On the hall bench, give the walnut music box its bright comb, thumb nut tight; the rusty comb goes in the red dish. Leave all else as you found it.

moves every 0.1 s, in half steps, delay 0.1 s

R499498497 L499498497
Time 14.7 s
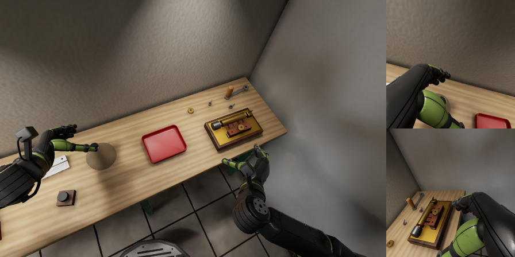C561 R553648305471565570592497540096t515488623i521606624m504606625r487607622l472604602e608638229 L431642311561563548574477436096t515512623i521394624m504394625r487393622l472396602e363640234

hold
Li501500500r500511501l500502501
Li502500500m501500500r500542494l502524507
Li502500500m502500500r502563467l506554496
Lr503550448l507561468
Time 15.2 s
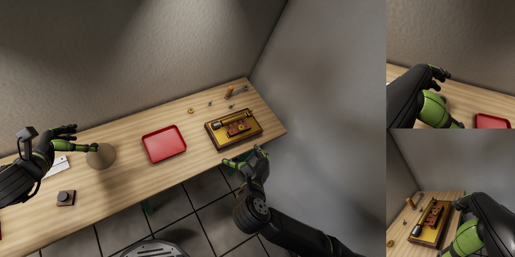C561 R553648305471565570592497540096t515488623i521606624m504606625r487607622l472604602e608638228 L431642310561563548574477436096t515512623i523395624m505394625r487423620l473411608e363640234

Lr502523457l505538455
Ll501511465
Ll500500486
Lr500500498l501500497
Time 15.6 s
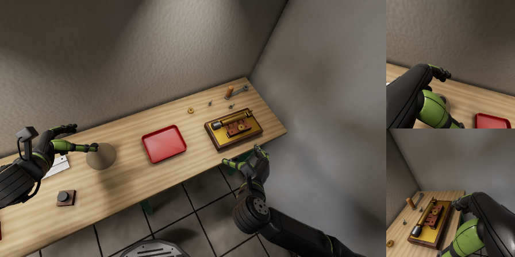C561 R553648305471565570592497540096t515488623i521606624m504606625r487607622l472604602e608638228 L431642310561563548574477436096t515512623i523394624m506394625r490461571l478462564e363640234

Lr500500498l501500498
Ri501500500r500489501l500498501 Lr500500498
Ri502500500m501500500r500458494l502476507 Lr500500498
Ri502500500m502500500r502437467l506446496 Ll500500499
Rm502500500r503450448l507439468
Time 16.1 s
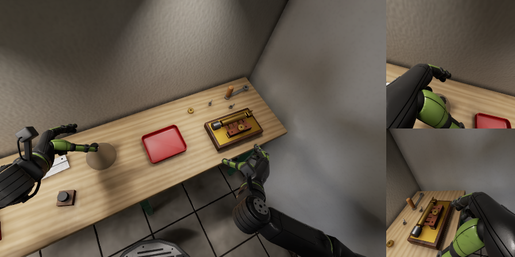C561 R553648305471565570592497540096t515488623i523605624m504606625r487576620l473589608e608638228 L431642310561563548574477436096t515512623i523394624m506394625r490461568l479462561e363640234

Rl505462455 Lr500499499l500499499
Rl501489465
Rl500500486 Lr500499499
Rt500501500i500499500m500499500r500500495l500501494 Lt500499500i500501500m500501500
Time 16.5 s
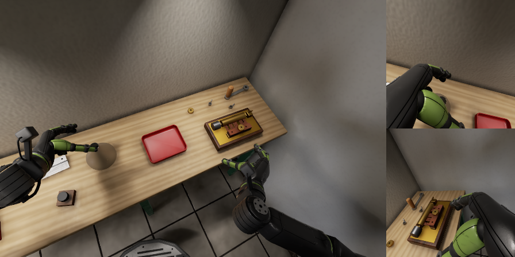C561 R553648305471565570592497540096t515488623i523606624m506606625r490540571l478538564e608638228 L431642310561563548574477436096t515512623i523394624m506394625r490460567l479461560e363640234

R499502497498502511500t500512501i500485501m500488500 L485508490495496497500t500488501i500515501m500512500
R500512493494504527500 L462524477485490490500
R502520487491510542500t500514501i501487500m500488500 L443536462475484483500t500486501i501513500m500512500
R502524479487514556500t500512500i501489500m500488500 L432544447470478480500t500489500i501511500m500512500
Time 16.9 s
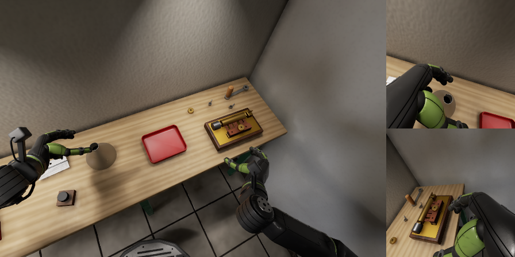C561 R553650304464563569592511538080t515499624i523591625m506595625r490540566l478539560e609637226 L426646308562564546575469442079t515501624i523409625m506405625r490460566l479461560e361641231

R504524476485522569500t500513500i500488500m500488500 L423552427461472472500t500488500i500512500m500512500
R506524470483530580500t500513500i500488500m500488500 L416558403451464462500t500487500i500512500m500512500
R491484506506490473500t500512500i500488500m500488500 L498498496500500500500t500488500i500512500m500512500
Rt500510500i500495500m500488500 L498498496t500490500i500505500m500511500
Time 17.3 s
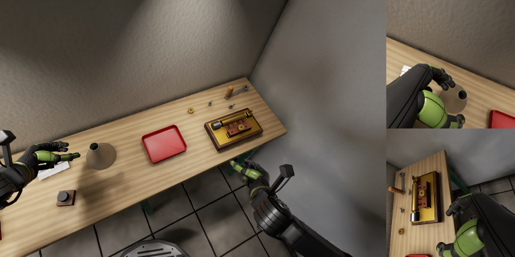C561 R554654299450550571582553521050t515514624i524577625m506581625r490540566l478539560e612629213 L420650303563564544577459450050t515486625i524423625m506419625r490460566l479461560e357642225

R495490511t500502500i500496500m500495500 Lt500497500i500504500m501505500
Rt500502500i500498500m500496500 Lt500498500i500502500m501504500
Rl500500499 Lt500500499i500501500m500501500
Rt501516496i499492498m500491497r500501498l500500498 Lt501484496i499508498m499509497r500500498l500500498e498494499
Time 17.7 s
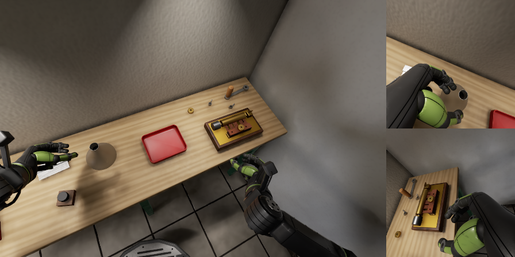C561 R553652302456558569590530532037t515520625i524571625m506572625r490540566l478539560e611634220 L420650302563564544577459451037t515480624i524429625m507428625r490460566l479461560e357642224

Rt500506499i500497499m500497499r500501499l501500500 Lt500494499i500503499m500503499r500500499l500500499e493476493
Rt500499500i500502500m500502500 L500498500t501482496i499509498m500509497r500500498l500500498e487456484
Rr500500501l500500501 Lt499507502i500496501m500496502r500500501l500500501e488452485
Ri500503501m500503501e502502501 Le491458484
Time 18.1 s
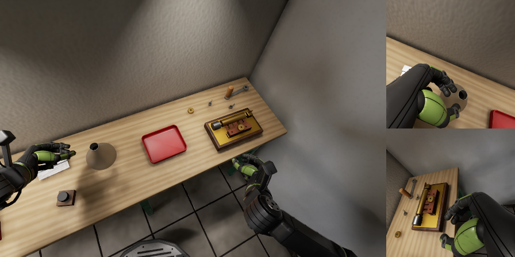C561 R553652302456558569590530532029t515526624i524569625m506569625r490541565l479539560e611633220 L420650303563564544577459451016t516466622i523436624m506435623r490460565l478461558e356637223

Rt500498501 Lm500494502e493460486
Lt500504501e494458487
Le496462488
Le498464489
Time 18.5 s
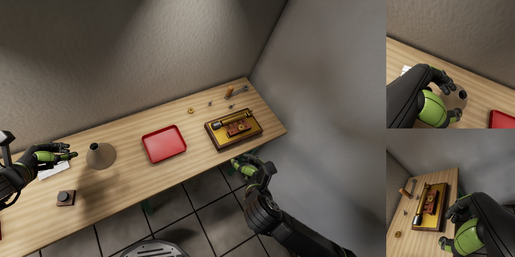C561 R552652302456558569590530532034t515523625i524571625m506571625r490540566l478539560e611634220 L420650303563564544577459451033t515477624i523430625m506429625r490460566l478461560e354628220

Le499458487
Le499466490
hold
hold
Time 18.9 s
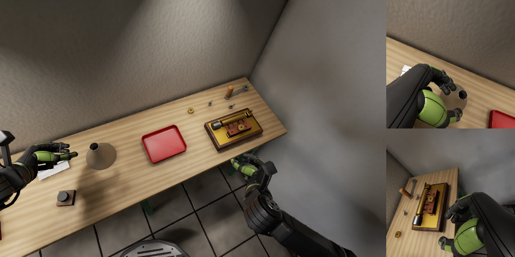C561 R553652302456558569590530532034t515523625i524571625m506571625r490540566l478539560e611634220 L420650303563564544577459451033t515477625i523430625m506429625r490460566l478461560e354620218

hold
R503514485490516544500 L497476486493494486500
R506528470480534588500e516452419 L498452470486488471500
R506522466475542599500 L504430455481484461500
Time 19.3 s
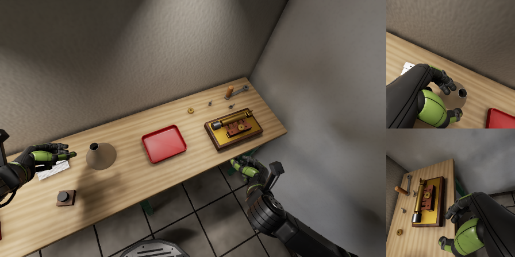C561 R552654300450552570584550523034t515523625i524571625m506571625r490540566l478539560e612631217 L420647301566561544575452455033t515477625i523430625m506429625r490460566l478461560e354619217

R501510469476542594500 L513418444476484453500e493482471
R497502476476542590500 L527408431472490445500e494480469
R494498479476542587500 L540400421471496440500e491488467
R493492486473540588500 L558396421472502431500
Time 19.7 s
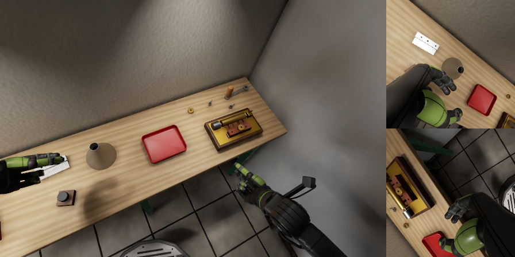C561 R552656295447527580532594490034t515523625i524571625m506571625r490540566l478539560e613623201 L425628287581541542554421473033t515477625i523430625m506429625r490460566l478461560e352616211

R492484490473540588500 L574400432473506425500
R492478494471540587500 L588418465477504415500
R491472499470538585500 L595440501481498410500
R494468506470536585500e501516481 L581468537481488413500e503524524
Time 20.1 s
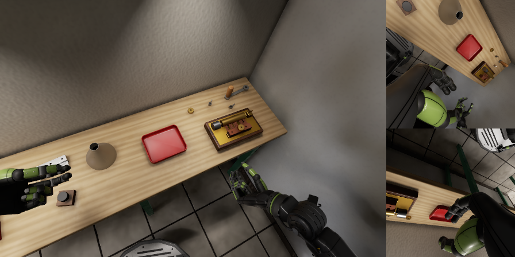C561 R552651293461514591462588471034t515523625i524571625m506571625r490540566l478539560e612620192 L443607276593496537500401489033t515477625i523430625m506429625r490460566l478461560e351616208

R497464508468534587500e500522486 L562494563481478420500
R501460513467530586500e502520489 L539514572478470425500
R503458514467528582500e502518494 L519524568476466428500
R503464514473522566500e502518501 L504524551478470442500
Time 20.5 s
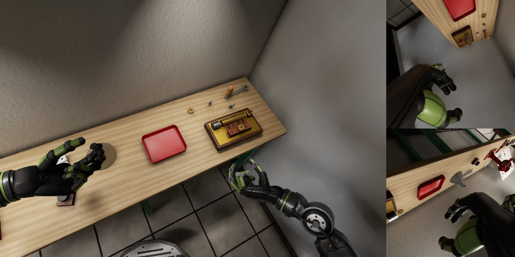C561 R553644296477517596412537472034t515523625i524571625m506571625r490540566l478539560e612623189 L454604290569454556446416498033t515477625i523430625m506429625r490460566l478461560e352621214

R505474511479514549500 L494520530481478456500
R505478511485510540500 L490516522483482465500
R505478511484512538500 L486516524483482467500
R508474513480514544500 L478518529478480461500e513480513
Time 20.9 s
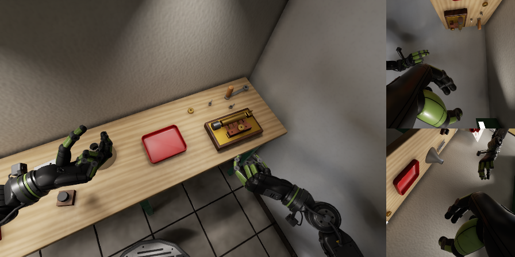C561 R554638298480524595402497480034t515523625i524571625m506571625r490540566l478539560e612627189 L452608298541445573422438497033t515477625i523430625m506429625r490460566l478461560e355611215

R513464523472516563500 L464526536466472443500e508502520
R521456533465518582500 L453532538456468430500e508512524
R527458539460518589500 L448534535453468426500e506512521
R532460543458518588500 L447532529453470423500e503512517
